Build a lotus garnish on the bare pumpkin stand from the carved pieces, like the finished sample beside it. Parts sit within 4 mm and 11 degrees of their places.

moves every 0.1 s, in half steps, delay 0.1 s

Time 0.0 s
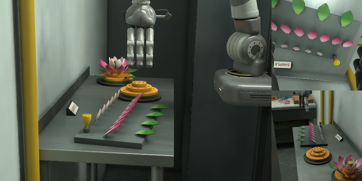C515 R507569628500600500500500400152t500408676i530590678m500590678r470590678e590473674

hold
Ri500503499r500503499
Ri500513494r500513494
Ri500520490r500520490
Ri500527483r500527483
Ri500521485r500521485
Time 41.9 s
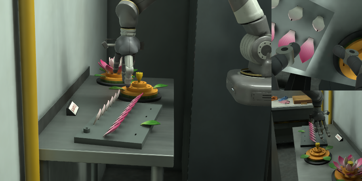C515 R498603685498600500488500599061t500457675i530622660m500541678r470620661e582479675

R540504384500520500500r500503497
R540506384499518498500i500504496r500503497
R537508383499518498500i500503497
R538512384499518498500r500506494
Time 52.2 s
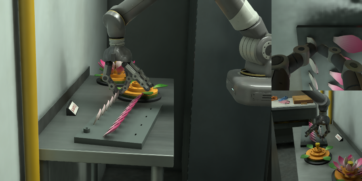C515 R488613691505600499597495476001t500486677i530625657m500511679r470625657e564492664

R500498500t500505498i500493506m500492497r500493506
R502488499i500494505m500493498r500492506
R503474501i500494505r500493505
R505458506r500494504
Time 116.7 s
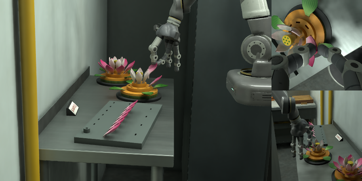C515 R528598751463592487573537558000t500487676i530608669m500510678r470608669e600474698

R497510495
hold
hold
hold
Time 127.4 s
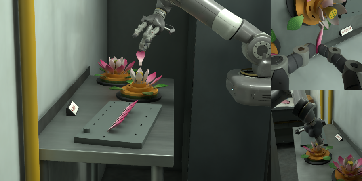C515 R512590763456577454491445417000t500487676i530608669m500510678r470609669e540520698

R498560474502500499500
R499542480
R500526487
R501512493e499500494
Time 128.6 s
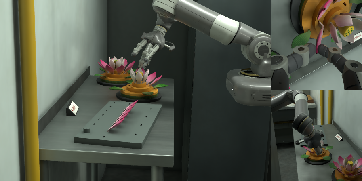C515 R512603758457579456491448415000t500487676i530608669m500510678r470609669e535528693

R500510500
hold
hold
hold
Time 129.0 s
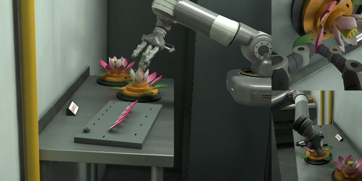C515 R512605758457579456491448415000t500487676i530608669m500510678r470609669e535529693

R500506500
R500512500t500503499m500496499r500499500
R500510500t500501500m500499500
R501502502t500499500m500501500r500501500
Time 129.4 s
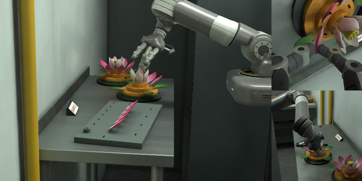C515 R512606758457579456491447415001t500487676i530608669m500511679r470608669e534530693

Rt500498500m500502500
R502498504t500496500m500503500
R506490508t500495500m500504500
R512478510i500508495m500504500r500507495
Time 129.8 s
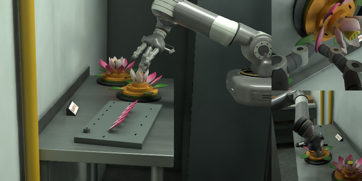C515 R513605760457579456491448415009t500482676i530609669m500515679r470610669e535529694

R519462502502498499500i500512491r500509493
R521450485504494498500i500512491r500509493
R517450444511482495500i500505496r500508493
R508456411518470491500i500505496r500506494
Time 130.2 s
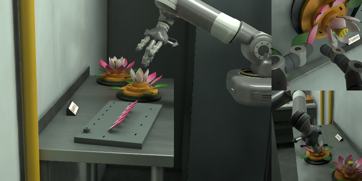C515 R517596755461581457495451413013t500481676i530620661m500517679r470620661e538520688

R502466394523462488500i500505496r500505496
R500474394528458488500
R500480399529456490500e526506361
R499486400530456494500e529522362
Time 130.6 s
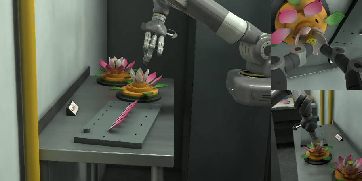C515 R517590733479592466520470407013t500481676i530624658m500517679r470625657e543517658

R498490398529456496500e540526363
R498492398529458499500
R499494400530458501500
R497498396529456503500
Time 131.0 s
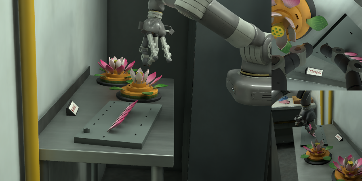C515 R517588708488598486553494416013t500481676i530624657m500517679r470624658e555525628

R498500394529456508500
R497504392530454510500
R497510387530452514500
R496516386527452518500
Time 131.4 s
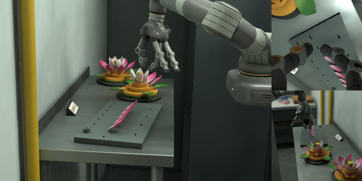C515 R516589687482598502576515437013t500481676i530624657m500517679r470624658e577540601

R494524386526450520500
R492532392522452522500
R489542407517464520500
R486548429510474515500
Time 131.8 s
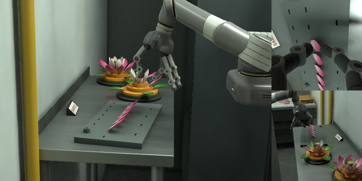C515 R514596663464593511588537470013t500481676i530624657m500517679r470624658e602563588

R481552458504484507500
R482548482501494502500
R487536496
R491522500498500501500
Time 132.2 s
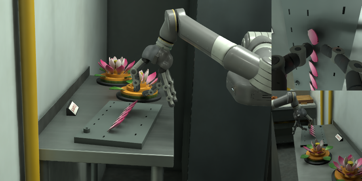C515 R511606657461591511589541478013t500481676i530624657m500517679r470624658e607576587

hold
R499502503
hold
hold
R496510502
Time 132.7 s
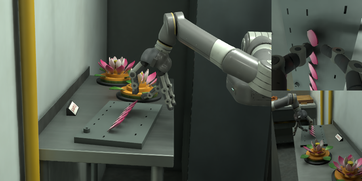C515 R510607657460591510588541478013t500481676i530624657m500517679r470624658e606577587

R493522504
R488528504
R488526504t500505500m500494500
R492520502t500506500
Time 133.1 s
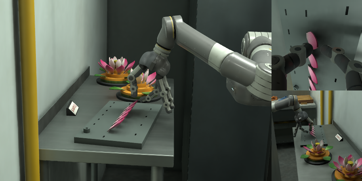C515 R508613658460591510588541478011t500482676i530624657m500516679r470624658e604581588

R495514503m500493499
Rt500506500m500494499
Rt500501499m500498499
Rt500503498i500497502m500494497r500499501
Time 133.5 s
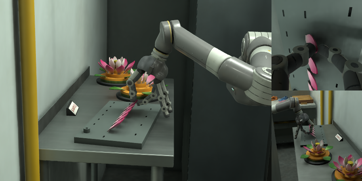C515 R507614658460591510588541478001t500486676i530624657m500511679r470624658e604583589

Ri500494505m500493497r500496503
Rt500504499i500493506r500494505
R500498500t500504499i500492506r500495504
R500488500i500492506r500493505
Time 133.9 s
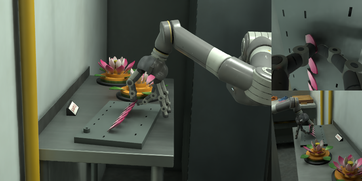C515 R507614658460591510588541478001t500486676i530617663m500510678r470619662e604583589

R498474501
R495458512500498500500i500494504r500494504
R490446525500490500500r500494504
R483448542500472500500
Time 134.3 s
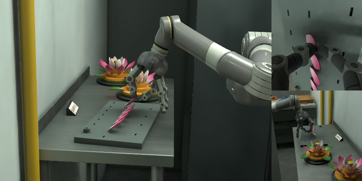C515 R506607660460591509589541479001t500486676i530610668m500510678r470612667e600573588

R478456554500454500500
R477464556500446500500
R480470553500442500500e431366553
R483472547502440499500e429392563
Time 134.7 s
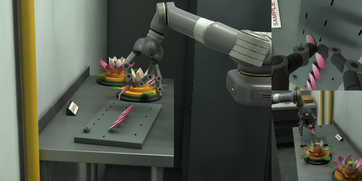C515 R501597672460591492590541517001t500486676i530609669m500510678r470609669e585543597

R481474548502438499500e422420571
R479474551502436499500e415434584
R477474556500432500500e416438592
R478474558500428500500e432420609
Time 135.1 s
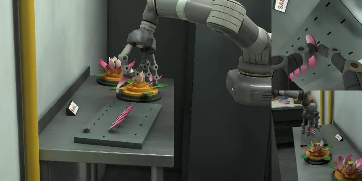C515 R497592681468592477575539553001t500486676i530609669m500510678r470609669e567527615

R476476559500426500500e451404624
R474474560500426500500e461410632
R475476562502422499500e466430632
R473478563503422501500e468452626
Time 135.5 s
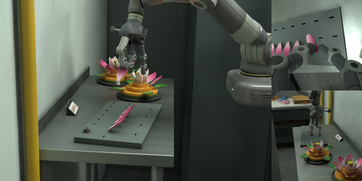C515 R492586696489592462527539588001t500486676i530609669m500510678r470609669e557508643

R473478563501422502500e469472621
R473480563501422502500e467490613
R473484565501420502500e467506607
R474490569503416501500e466518600
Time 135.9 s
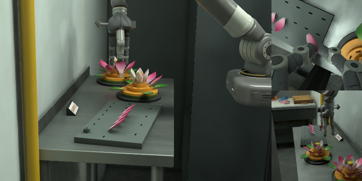C515 R487582708509592462478539590001t500486676i530609669m500510678r470609669e550505669

R475496571503414501500e466530593
R476502573501412502500e468538583
R482514570501412502500e472540564
R487526567501414502500e477536543
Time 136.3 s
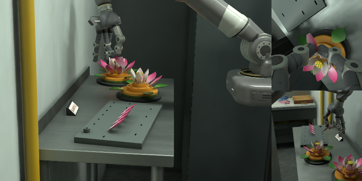C515 R482583727532593479422538550001t500486676i530609669m500510678r470609669e543513687

R496544554501426502500
R507558541503442501500
R516560523503464501500
R520552508500484500500
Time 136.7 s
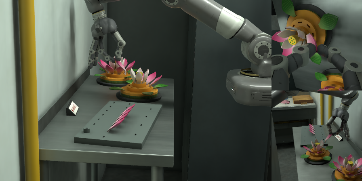C515 R482592736537593494408537514000t500486676i530609669m500510678r470609669e541516689

R516538501
R511526499503500501500
R506512499
hold
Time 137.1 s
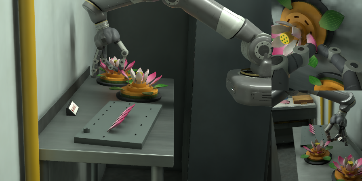C515 R485600737537593496408537510000t500486676i530609669m500510678r470609669e541515687

hold
R500500500
hold
hold
R501504502498500501500
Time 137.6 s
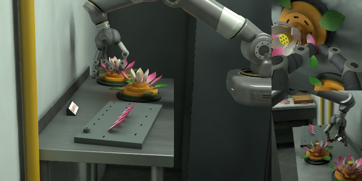C515 R486600737537593497408537510000t500486676i530609669m500510678r470609669e541515687

R501510502496500500500
R501510502
R500510500500500500500
R500512500
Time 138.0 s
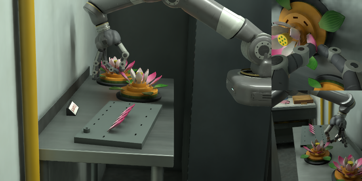C515 R486602737537593495408537510000t500486676i530609669m500510678r470609669e541516688

R500514500
hold
R502502499
hold
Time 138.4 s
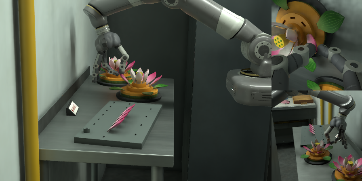C515 R486604737537593495408537510000t500486676i530609669m500510678r470609669e540517688

R500500500
hold
R500506500
R500512500m500496499
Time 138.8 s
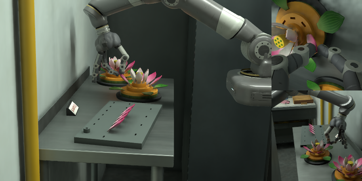C515 R486605737537593495408537510000t500486676i530609669m500510678r470609669e540517688

Rt500501500m500499500
R498502501t500499500m500501500
Rt500498500m500502500
R497498499t500496500m500503500
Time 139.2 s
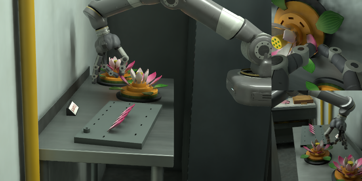C515 R486606737537593495408537510003t500485676i530609669m500512679r470609669e540517688

R493488499t500495500m500504500
R490476498i500508495m500504500r500508495
R494466483500496500500t500498500i500512492r500512492
R501462462500486500500i500512491r500512491
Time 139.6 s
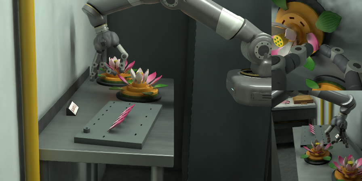C515 R484601736537593495408537509012t500481676i530616664m500516679r470616664e541516688

R511466434500464500500i500507494r500507494
R521478413500440500500i500504496r500504496e542444418
R526484406501422497500i500503497r500504497e554438412
R526488406503412496500i500505496r500505496
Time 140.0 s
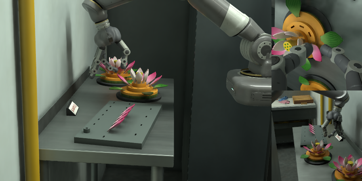C515 R488595716535593514415538463012t500481676i530620661m500517679r470622659e550504672

R528490410502408499500i500505496m500500499r500503497
R528492410502410499500r500501499
R529494411502410499500r500501499
R529498411502410499500r500503497
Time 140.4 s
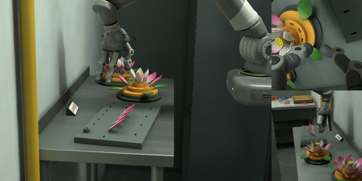C515 R494594699520592533452538421012t500481676i530624658m500516678r470622659e568490662

R530498413502410499500
R530498413502410499500
R530502413500412500500
R531504415501412502500
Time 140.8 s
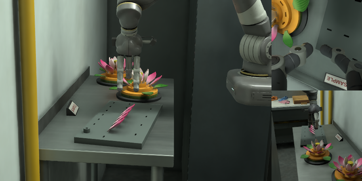C515 R500594680494592539515540409012t500481676i530623658m500516678r470622659e587479662

R530504418501410502500
R527506417500410500500
R526510419500412500500
R526514422500416500500
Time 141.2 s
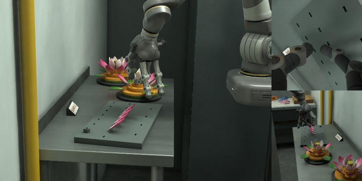C515 R506596659468591525574541446012t500481676i530623658m500516678r470622659e601474668

R522520424498428501500
R517526431498444501500
R507534447498464501500
R499538467497482499500
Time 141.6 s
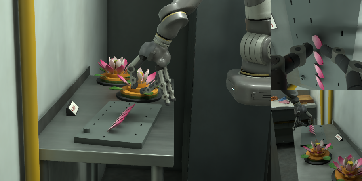C515 R509603645460591511588541477012t500481676i530623658m500516678r470622659e603473669

R493534486
R492524497e486508480
hold
R498502501
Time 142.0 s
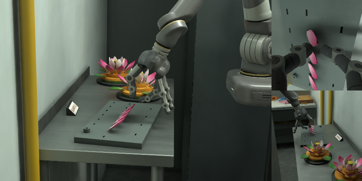C515 R507607644460591510589541478012t500481676i530623658m500516678r470622659e599475665

hold
hold
R496510500
R492520502
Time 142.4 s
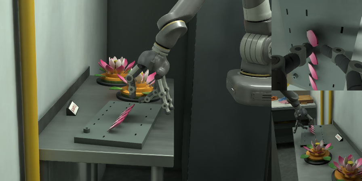C515 R507608644461591510589541478012t500481676i530623658m500516678r470622659e598475664

R488526504
R488528504t500505499m500497500r500503498
R490520503t500506499m500496500
R495514503t500506500
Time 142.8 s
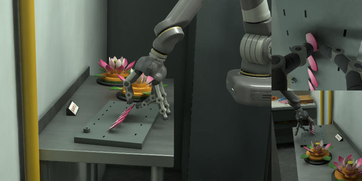C515 R504614644461591510589541478007t500484676i530623658m500514678r470623658e594477661

Rt500505500m500496500
Rt500504500m500496500
Rt500501499m500499499
Rt500503499i500499501m500495498r500496504
Ri500496503r500493506
